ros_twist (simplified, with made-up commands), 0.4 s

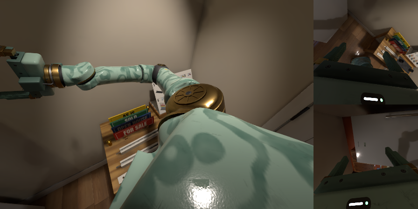R 536 -141 623, 65 72 24, 30 5 -95, 110. L 412 220 544, 43 -31 -85, -25 -94 21, 110. Base. Head -70 43. Camera 75 -78 739, 25 -69 -68, -94 -34 0

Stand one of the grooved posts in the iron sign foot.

right_twist: {linear: {x: 0.113, y: -0.054, z: -0.240}, angular: {x: 0.67, y: 1.46, z: -0.69}}
right_gripper: {position: 0.110}
left_twist: {linear: {x: 0.000, y: 0.000, z: 0.000}, angular: {x: 0.00, y: 0.00, z: 0.00}}
left_gripper: {position: 0.110}
cmd_vel: {linear: {x: 0.000, y: 0.000}, angular: {z: 0.000}}
head: {pan: 0.00, tilt: 0.00}
